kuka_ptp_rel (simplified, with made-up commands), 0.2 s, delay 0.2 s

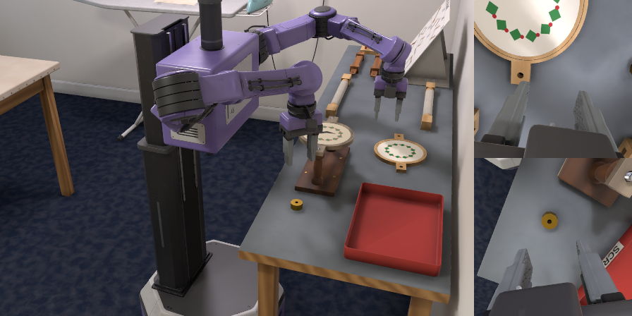R joints 143 53 53 131 89 94 85, 366 -176 929, 1 0 -100, 74 67 1, 52. L joints 105 58 75 100 -48 -106 -9, 514 280 866, -1 0 -100, -99 -13 1, 52. Torso joints 633. Base. Camera 682 -1299 1598, -35 79 -50, 92 39 -2

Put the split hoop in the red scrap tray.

R: PTP_REL {A1 -2.52, A2 -5.37, A3 2.54, A4 -3.08, A5 2.01, A6 -1.86, A7 10.93}
L: PTP_REL {A1 -1.13, A2 -1.10, A3 -0.67, A4 -1.89, A5 -1.01, A6 1.63, A7 -0.71}
